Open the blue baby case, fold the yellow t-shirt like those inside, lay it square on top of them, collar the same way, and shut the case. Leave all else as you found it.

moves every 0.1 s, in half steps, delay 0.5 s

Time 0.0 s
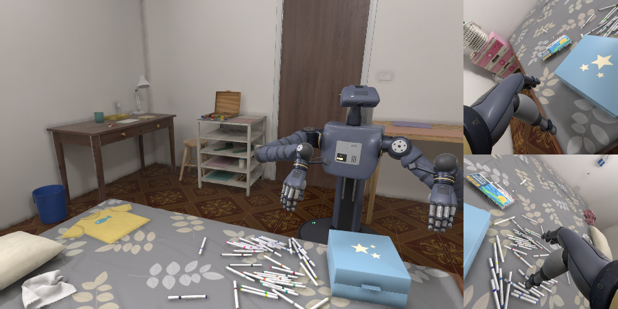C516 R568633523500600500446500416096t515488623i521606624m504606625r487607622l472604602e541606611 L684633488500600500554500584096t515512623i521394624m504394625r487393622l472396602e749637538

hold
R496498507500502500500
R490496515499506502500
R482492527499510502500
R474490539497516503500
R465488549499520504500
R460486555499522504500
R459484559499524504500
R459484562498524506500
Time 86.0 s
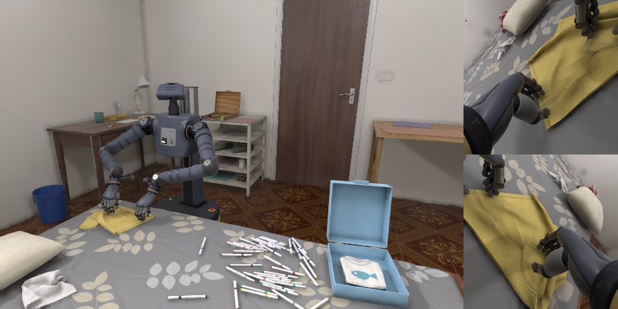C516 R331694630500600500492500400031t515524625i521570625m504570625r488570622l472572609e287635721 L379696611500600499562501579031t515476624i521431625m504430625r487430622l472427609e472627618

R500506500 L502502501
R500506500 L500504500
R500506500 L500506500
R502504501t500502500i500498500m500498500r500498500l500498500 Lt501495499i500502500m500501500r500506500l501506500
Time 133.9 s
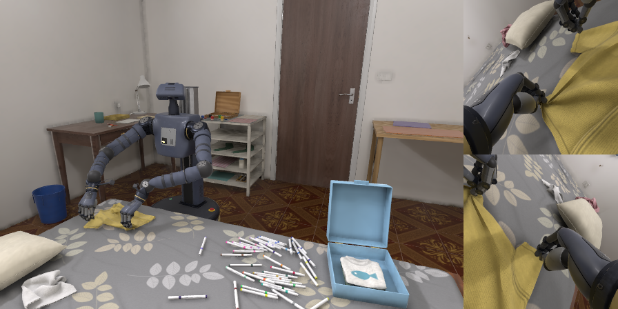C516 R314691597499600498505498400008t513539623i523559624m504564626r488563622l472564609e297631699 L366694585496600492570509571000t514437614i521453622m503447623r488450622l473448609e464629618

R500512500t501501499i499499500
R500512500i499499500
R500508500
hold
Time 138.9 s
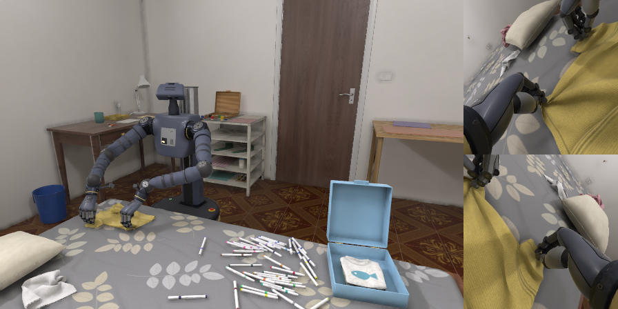C516 R314694598500600498505498400000t516545623i521557625m504553625r487552622l471555610e297633701 L366694585496600492570509571000t514437614i521453622m503447623r488450622l473448609e464629618

Rt500494500l500507500
hold
hold
hold
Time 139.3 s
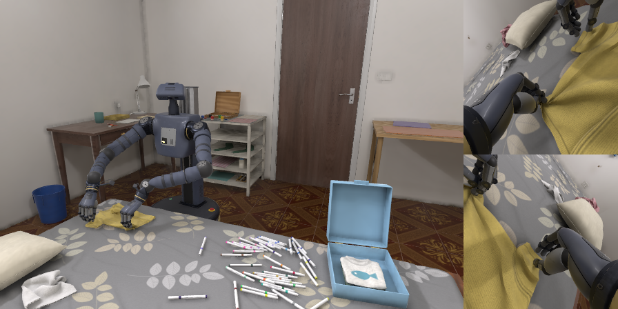C516 R314691597500600495504495400016t515531624i521562625m504563625r487563622l472565609e296633701 L366694585496600492570509571000t514437614i521453622m503447623r488450622l473448609e464629618

hold
R500500503500502500500
R502500504500506500500
R503500508501510498500
R504500511501514498500t500499500
R502500513500518500500
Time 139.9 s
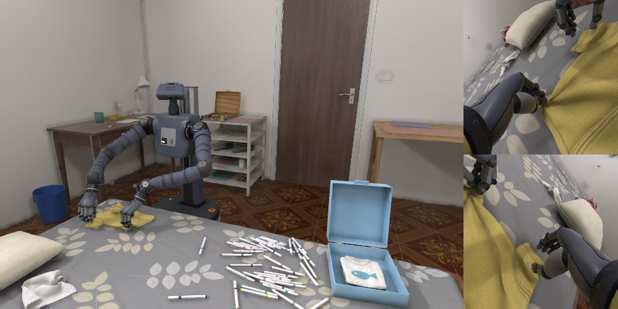C516 R314691597500600495505495400033t515523624i521571626m504571625r488572621l472573609e296632701 L366694585496600492570509571000t514437614i521453622m503447623r488450622l473448609e464629618

R504500511500520500500
R502500510503520500500
R501500508503520500500
R502502507501516498500
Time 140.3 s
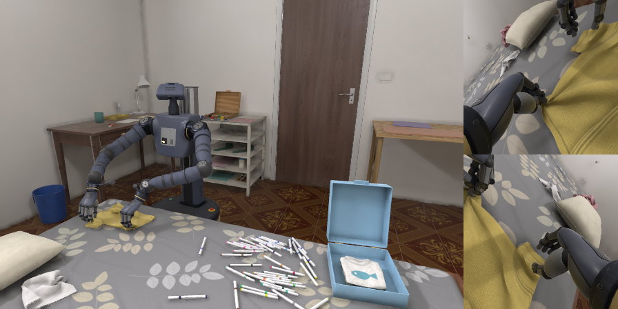C516 R314691599500600496497496400033t515523624i521571626m504571625r488572621l472573609e296633703 L366694585496600492570509571000t514437614i521453622m503447623r488450622l473448609e464629618

R503506505500512500500
R502510504502510501500
R502514501
R499516502500504500500
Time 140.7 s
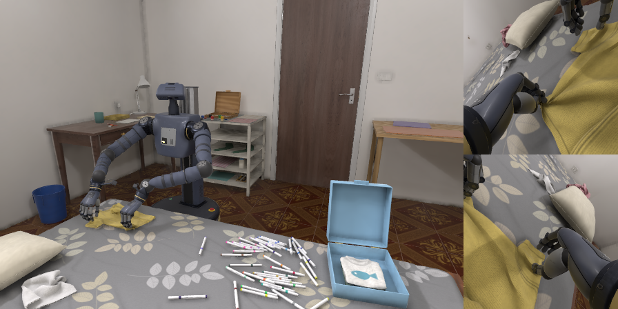C516 R315691601500600497482497402033t515522624i521571626m504571625r488572621l472573609e297636704 L366694585496600492570509571000t514437614i521453622m503447623r488450622l473448609e464629618

R500518503
R500514503
R500510500
hold
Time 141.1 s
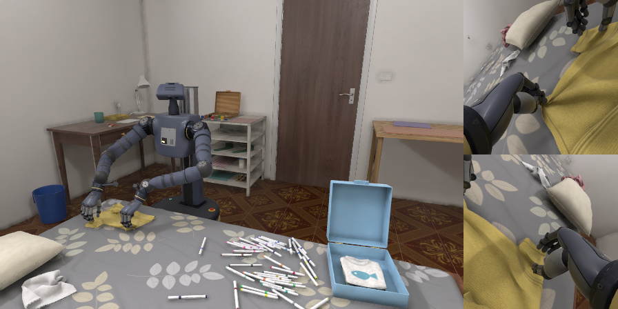C516 R315693602499600497475497403033t515522624i521571626m504571625r488572621l472573609e298637704 L366694585496600492570509571000t514437614i521453622m503447623r488450622l473448609e464629618

hold
R500500500500502500500
hold
hold
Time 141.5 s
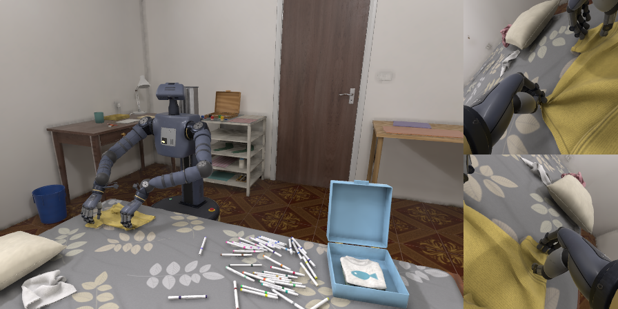C516 R315696602500600497474497403033t515522624i521571626m504571625r488572621l472573609e299639704 L366694585496600492570509571000t514437614i521453622m503447623r488450622l473448609e464629618

hold
R500502500
R500504500
R500506500
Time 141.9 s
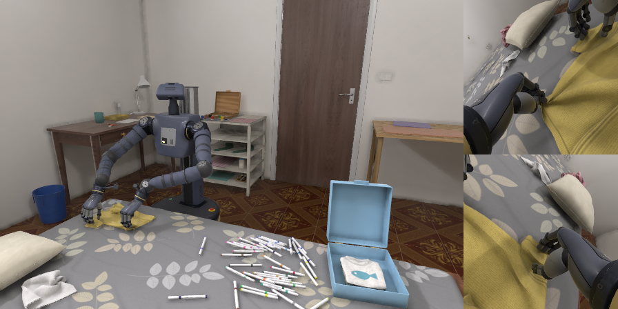C516 R315696602499600497473497404033t515522624i521571626m504571625r488572621l472573609e299639704 L366694585496600492570509571000t514437614i521453622m503447623r488450622l473448609e464629618

R500506500
R500506500
R500506500
R500506500
R500508500
R502510501
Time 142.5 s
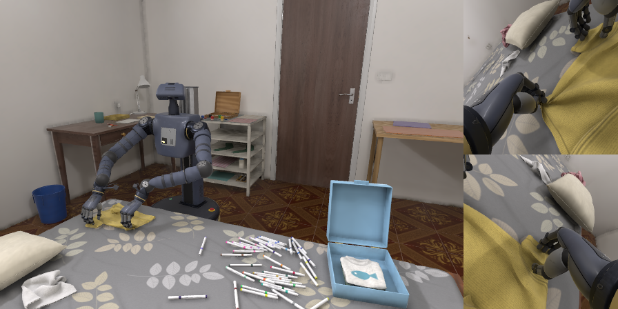C516 R315697602500600497473497404033t515522624i521571626m504571625r488572621l472573609e299639704 L366694585496600492570509571000t514437614i521453622m503447623r488450622l473448609e464629618

R500512503i500499500r500497500l500498500
Rt501510499i500494499m500497500r500493500l500494500
R500510503t503521495i499489497m500494498l500494500
R500510506t504535488i499482495m500490497
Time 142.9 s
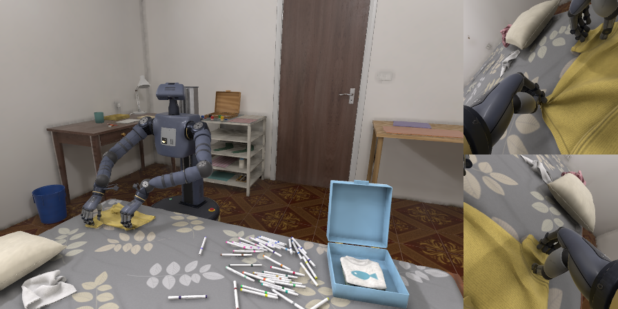C516 R315698602500600497473497404034t515522624i521571626m504571625r488572621l472573609e300639704 L366694585496600492570509571000t514437614i521453622m503447623r488450622l473448609e464629618

Rt506539482i499480493m500488496r500497500l500496500
R502506504t504526486i500484494m500490497r500496500l500495500
R502506504t503520490r500495500l500495500
R502508504t503517492i499485495m500495499r500495500l500496500
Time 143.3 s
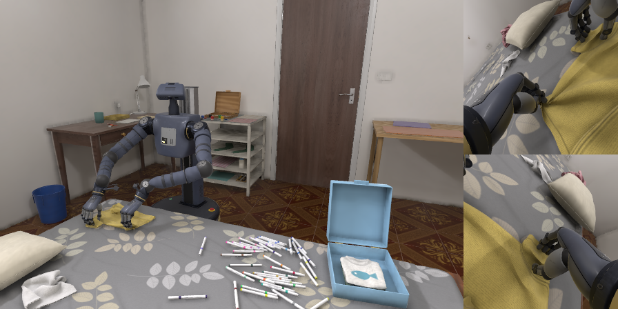C516 R315698602500600497473497404030t514524624i521567625m504569625r488567621l472570609e300640704 L366693585496600492570509571000t514437614i521453622m503447623r488450622l473448609e464629618

R502508504i498484494m500495499r500496500l500496500
R503510505t502516492i498483494m500494499r500497500
R500510506t503518491i499481494m501493499r500497500l501497500
R499510507t503519490i499480493m501493498
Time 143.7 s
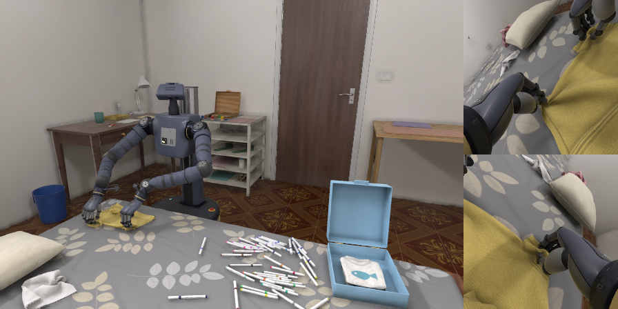C516 R315699603499600497473497404000t516547618i522559623m504559622r488562621l472564609e300640705 L366694585496600492570509571000t514437614i521453622m503447623r488450622l473448609e464629618

R501510508t504523487i499478491m501492497r500498500l500498500
Rt504526485i500476490m500491496r500497500l500497500
R498510509i502476490
Rt506527483i504475489m501491496
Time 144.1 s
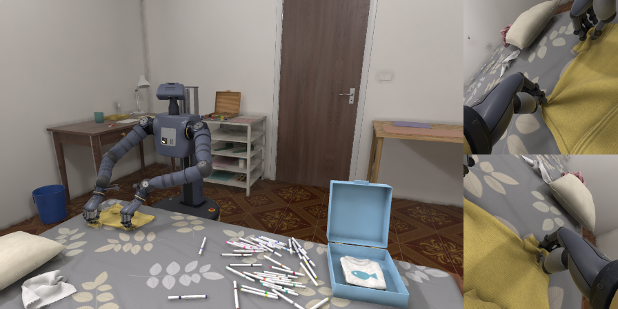C516 R315698603499600496473496404000t516547619i520560624m504558623r488557621l472559609e299640705 L366694585496600492570509571000t514437614i521453622m503447623r488450622l473448609e464629618

R499512507t506528483i502474489m501490496r500499500l500499500
R503512508i500473488m501490496r500499500l500499500
hold
Rt504528482i499472488m501489495r500498500l500498500
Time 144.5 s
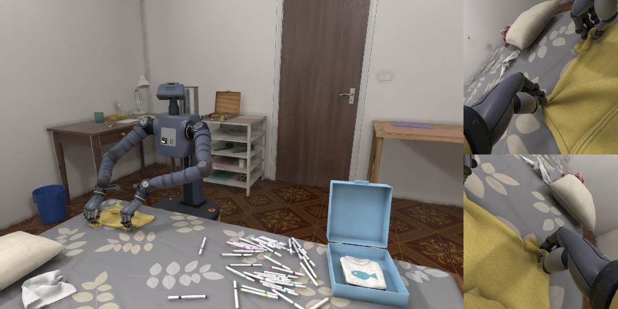C516 R316698603500600496474496404000t514547619i516560625m504556623r488554622l472556609e299640706 L366694585496600492570509571000t514437614i521453622m503447623r488450622l473448609e464629618

hold
hold
Rt504529482i499471487
Rm500489495
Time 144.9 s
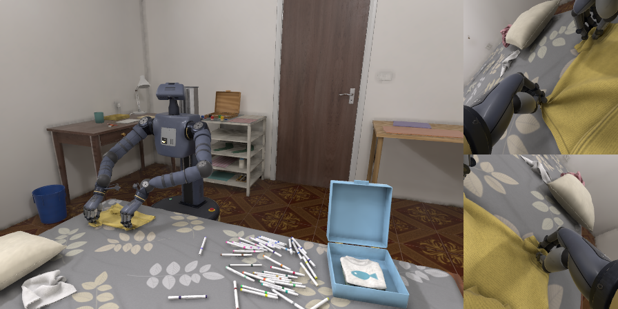C516 R315698604499600496473496404000t517548619i520561626m504556624r488553622l472555609e299640706 L366694585496600492570509571000t514437614i521453622m503447623r488450622l473448609e463629618

hold
R503512505t504530481r500499500
Rl500499500
Rm501489495
hold
R502510504i499470487
R503508505504498501500m501489494r500499500
R503504505503498503500t504531480 L500498500
R503498505500500503500i499470486m502488494l500499500
R502492504497500503500r500499500 L500496500499500502500
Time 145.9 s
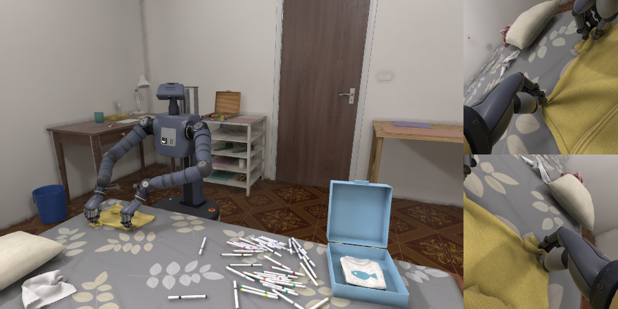C516 R315698604499600496473496404000t517548620i521560626m503554625r488550622l472552609e299640706 L366694585496600492570509571000t514437614i521453622m503447623r488450622l473448609e464629618

R502484504495500503500 L502496501496500502500
R502482504492500503500 L502494501495500503500
R503482505492500503500 L502494501495500503500
R505484507492500506500 L502494501495500503500
R503486508491500508500 L502494504493500505500
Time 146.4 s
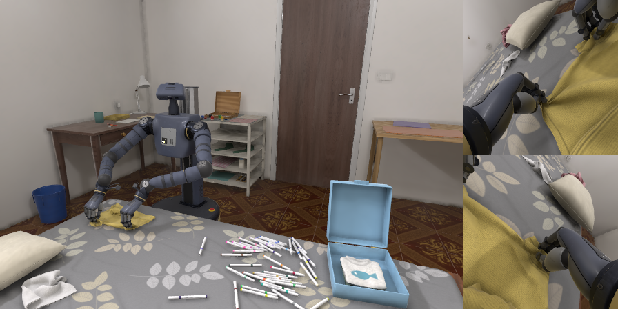C516 R316698605498600496474496404000t517547620i520560627m503554625r488550622l472552609e299640707 L366693585496600492570509571000t514437614i521453622m503447623r488450622l473448609e464629617

R506488511489500506500 L503494505490500505500
R508486515486500507500 L506494508486500507500
R511486521485500508500 L506492511485500508500
R513486522484500510500 L508492512484500510500
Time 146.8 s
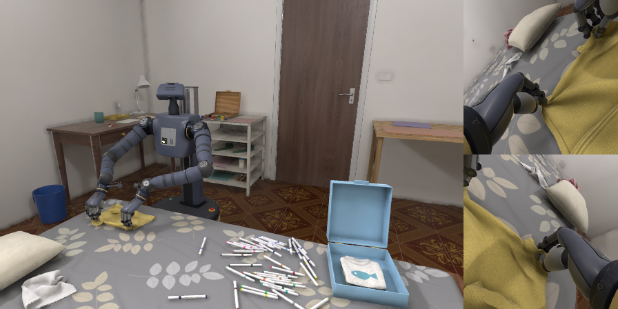C516 R316694606495599490474489404000t518547620i522560627m506554625r488549622l472551609e297641710 L366692585493599488569513571000t514437614i521453622m503447623r488450622l473448609e465629618

R513490522484500510500 L508494512482500511500
R511494521484498510500 L508496512482500511500
R511498521484498510500 L507500514482500511500
R513500522484500510500 L509502514481500510500
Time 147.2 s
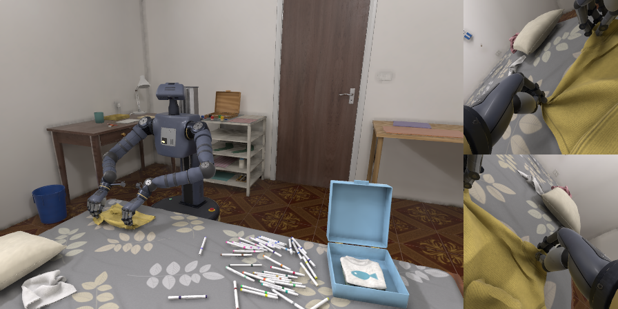C516 R318691608489598481475479405000t518547620i522560627m506554625r488549622l472551609e296643715 L367690586489597480569522569000t514437614i521453622m503447623r488450622l473448609e469632620

R513502522484502510500e506516529 L510502516481500510500
R513504522483500507500 L510502516482500511500
R511504523485500508500 L510504516484500510500e515518519
R511504523485500508500 L510504516482500508500e515518519
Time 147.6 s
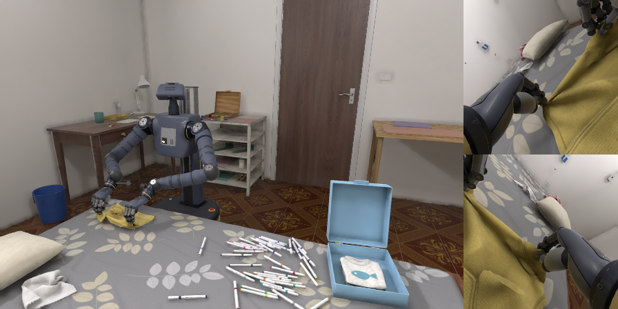C516 R320688612482594469478466409000t518547620i522560627m506554625r488549622l472551609e296647722 L368689588482593468566536566000t514437614i521453622m503447623r488450622l473448609e474637624

R510504519485500508500 L510504516481500510500e513520522
R510504516485500508500 L509504514484500510500
R510506516486500509500 L508506512485500508500
R508508515488500508500 L508508512485500508500
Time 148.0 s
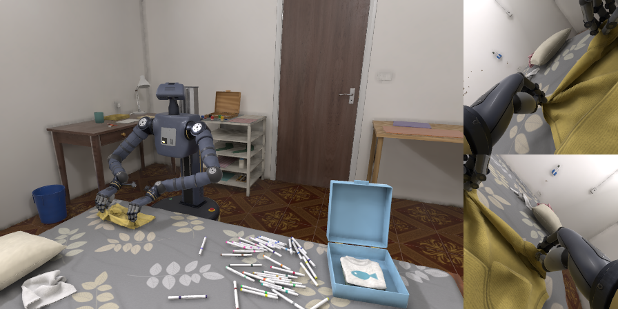C516 R322689617477588458480454414000t518548620i522560627m506554625r488549622l472551609e298651729 L370689591475586456563549560000t514437614i521453622m503447623r488450622l473448609e477641629

R508508512486500507500 L507510514485500508500
R508510512486500507500 L506510511485500508500
R508512512489500506500 L505510510486500509500
R505510510490500505500 L503510508489500506500
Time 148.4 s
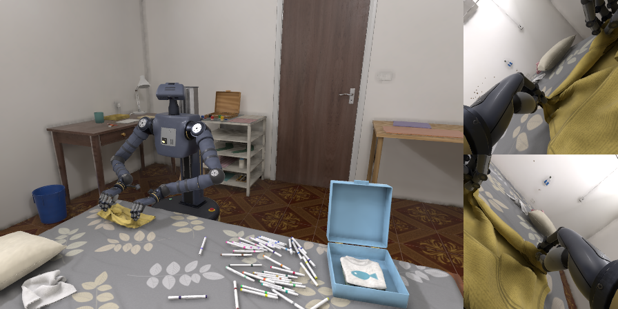C516 R324689621471581449483443419000t518548620i522560627m506554625r488549622l472551609e301655734 L372690594469578446560560553000t513436613i521454622m503450622r488450622l473448609e480645634

R505508507495500503500 L505508507493500505500
R503506505496500502500 L503506505495500503500
L502504501496500502500
R500502500499500502500
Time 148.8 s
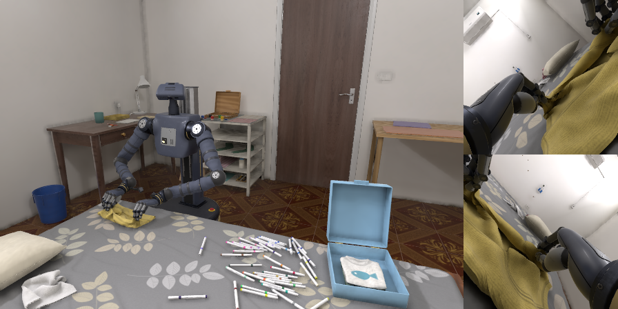C516 R326691623467574442486435425000t518548620i522560627m506554625r488549622l472551609e304658739 L373691596465569437556569546000t513436613i521454622m503450622r488450622l473448609e481649638

R500500500
hold
hold
hold
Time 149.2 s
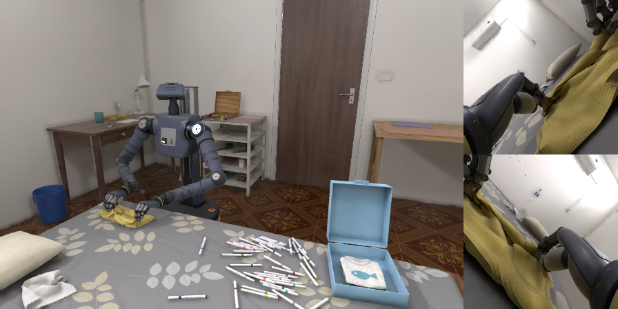C516 R327692624466571438488432428000t518548620i522560627m506554625r488549622l472551609e305659740 L374693598463565434553574542000t513436613i521454622m503450622r488450622l473448609e481651640

R502502501 L502502504
R502502504 L503504505t506487491
R503504505t502522488i498477490m499492495r500503500l500502500 L505504507t505496498i499507497m501503499r500498500l499498500
R503502505t499503499i499489496m499499498r500507500l499506500 L503502505t503514507i500496501m501497501r500494500l499494500
R503500505t498483504i499503499m499509500r500514500l500516500 L502498504t502533511i500483503m500489502r500486500l500488500
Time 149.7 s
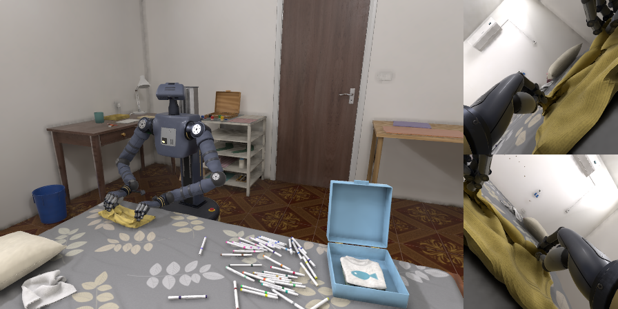C516 R327692624465570438488431428000t518548620i522560627m506554625r488549622l472551609e305659740 L374693597462564433553574541000t513436613i521454622m503450622r488450622l473448609e481651640

R502496504t497486504i499499498m500505500r500508500l500508500 L500496503t501528511i501489503m500492502r500493500l500493500
R500496503t498477503i499509499m500513501r500512500l500510500 L502496501t501535511i500483504m500485503r500490500l500491500
R500496500t499492501i500504500m500503500r500503500l501503500 L502496501t501529511i500488504m500490503r500499500l500497500
R500496500t500490500i500510500m500509500r500510500l500510500 L501496498t501537511i500481504m500488502r500491500l500490500
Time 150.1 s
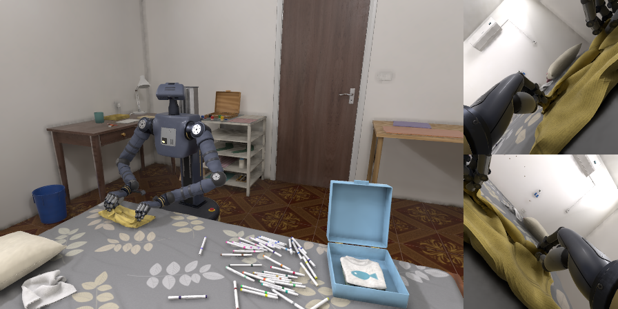C516 R327693625465571438488431428000t517547621i522560627m504555625r488552622l472553609e305659741 L375693599462564433553574541000t514437614i522452622m503449623r488447622l472446609e481651640

Rl501508500 L500496500t501536510i501480503m500488501r500492500l501491500
Lm500488502
Rt500498500 Li501480504m500487502l500497500
Li499494501m501495501
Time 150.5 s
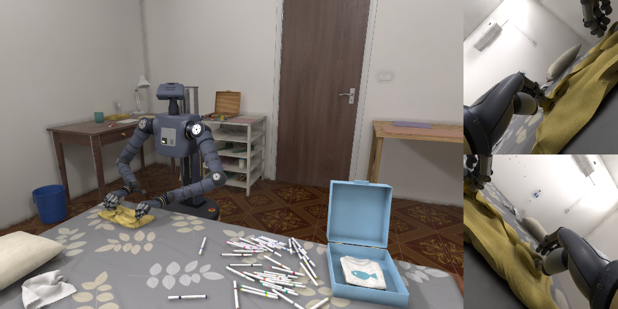C516 R328692626465570438488431428024t515527625i521565625m504566625r487565622l472566609e305659741 L375693599462564433553574541000t514442614i521450622m503443623r488436622l472435609e482651640

hold
hold
hold
hold
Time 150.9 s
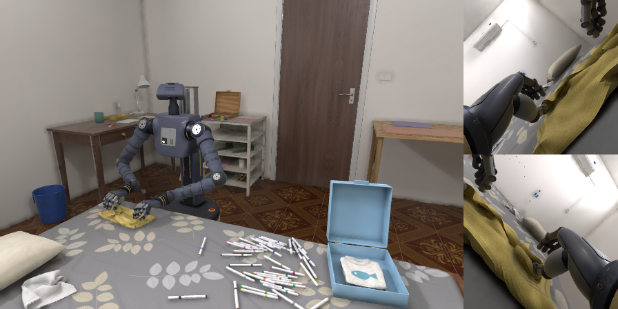C516 R328692626465570438488431428034t515523624i521571625m504571625r487572622l473574609e305659741 L375692599462564433553574541029t514475624i522431625m503431625r488428622l473426609e482651640

R500496500497500500500 L500496500
R500492500 L500492500
R500488500 L502488501500498500500
R500484500501500498500 L502484501
R500480500 L502480501503500500500
R499476502504500498500 L502474501504500498500
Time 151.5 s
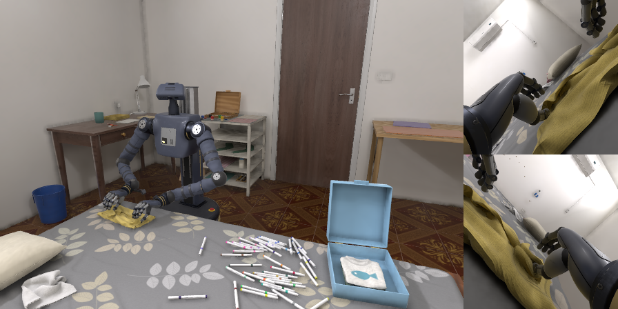C516 R327692626465570438488431428034t515522624i521571625m504571625r487572622l473574609e305659741 L375692599462564433553574541034t515478624i521429626m504429625r488428622l472426609e482651640

R499472502505500497500 L502472501507500495500
R499470502507500495500e482484490 L500472500510500495500
R499470502511500494500 L500470500512500495500
R496468502515500492500 L500466500517498493500
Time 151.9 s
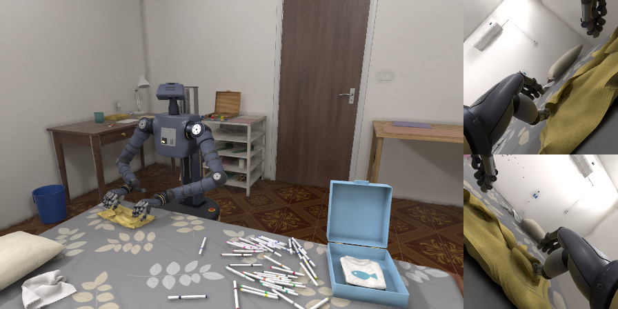C516 R328689626466570438488431429034t515522624i521571625m504571625r487572622l473574609e304658741 L375689599463565433553574542034t515478624i521429626m504429625r488428622l472426609e483650640

R494468500516500490500 L500466500519498490500e500472473
R493468502519500490500 L498468499521498489500
R493470502519500490500 L497468497521498489500
R493470499516500490500 L498468496519498490500
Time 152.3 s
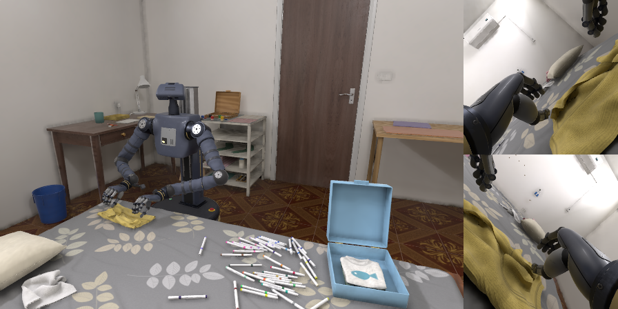C516 R327683626467574441486435426034t515522624i521571625m504571625r487572622l473574609e301655740 L375684600465570437555569546034t515478624i521429626m504429625r488428622l472426609e485646637

R490470496518500489500 L498470493519498490500
R488470495519500490500 L498472490522498490500
R486472495519502490500 L495472490522498490500
R484472494519502487500 L495472488521498489500
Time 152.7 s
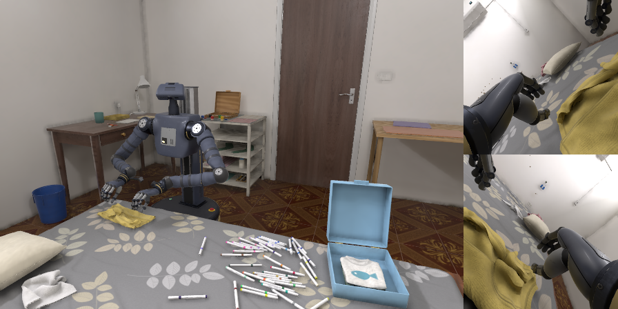C516 R326677627473583451482446418034t515522624i521571625m504571625r487572622l473574609e296650737 L375677600471580448559558557034t515478624i521429626m504429625r488428622l472426609e484641632

R484472491519502487500 L493472486521498489500
R482472490521500489500 L493472483523498489500e478464470
R481474488521500489500 L493472481523498489500
R478474489521502489500 L492472479523498489500
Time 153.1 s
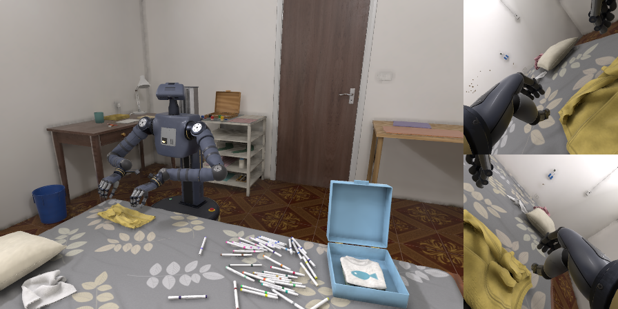C516 R324671627479591463478459411034t515522624i521571625m504571625r487572622l473574609e292645731 L375671599478589460561544565034t515478624i521429626m504429625r488428622l472426609e482635627

R479474487522502487500 L492474479525498487500
R478474486522502487500e489466464 L491476476525498487500
R478478486521502489500 L493478478522498487500
R479482487518502489500 L493482481521498489500
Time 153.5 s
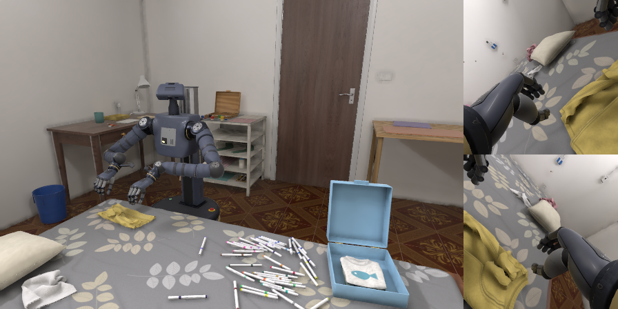C516 R321665626487597477474475407034t515522624i521571625m504571625r487572622l473574609e289640725 L374665596486596475563528572034t515478624i521429626m504429625r488428622l472426609e477628621

R485486490515502492500 L495486485515498492500
R490490494510500495500 L496490489510498495500
R495494496504500498500 L498494493505498497500
R497498500
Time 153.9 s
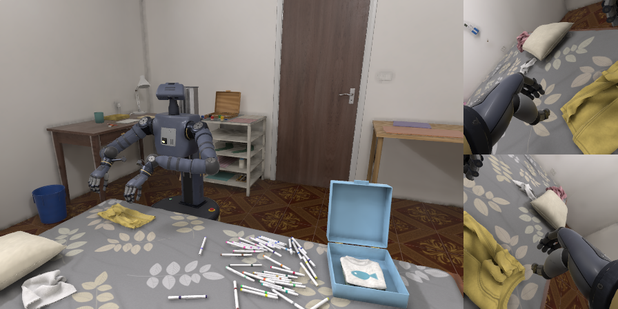C516 R317660623496600493471492404034t515522624i521571625m504571625r487572622l473574609e287633718 L373660592496600493564508576034t515478624i521429626m504429625r488428622l472426609e471623616

hold
R500500500500500500500
R499500502 L500500503
R493500505 L492502509
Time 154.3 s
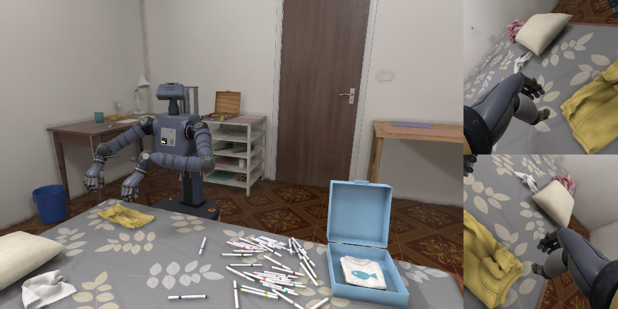C516 R314658622502600503471503404034t515522624i521571625m504571625r487572622l473574609e287631714 L372657589501600503563497578034t515478624i521429626m504429625r488428622l472426609e467620614

R487500512 L481504518498498499500
R479502518500498500500 L468506530497496497500
R470502525500496500500 L457508540497496497500
R464502529 L449512549497496497500e442508500
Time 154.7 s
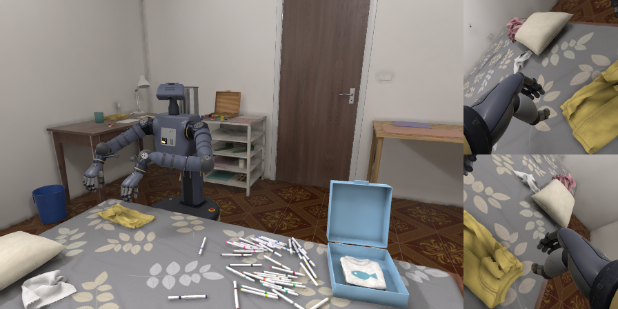C516 R314657622502600503470503405034t515522624i521571625m504571625r487572622l473574609e287630714 L372657589502600503563496578034t515478624i521429626m504429625r488428622l472426609e466620614

R458502532497496500500 L444516552495494496500e435508501
R458502535 L443518553495494496500
R456502535500496500500 L443522553495494496500i500501500r500501500
R457502534500496500500 L444524552495494496500
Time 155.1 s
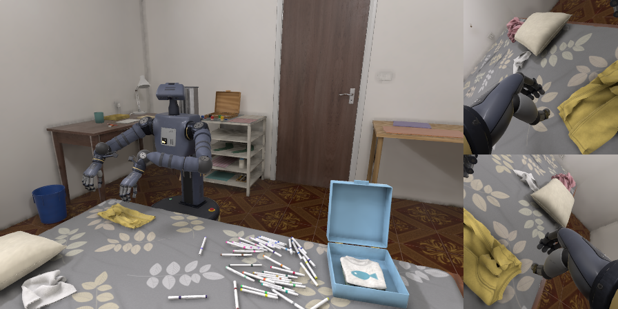C516 R310658625502600503471504404034t515522624i521571625m504571625r487572622l473574609e285630719 L367658594503600502561497579034t515478624i521429626m504429625r488428622l472426609e460622614

R458502535 L445528550495494496500
R458502535499496502500 L445530550495494496500
R457502534 L446530549497494497500t500499500m500501500l500501500
R457502534500496500500 L448532547496494499500e434510527
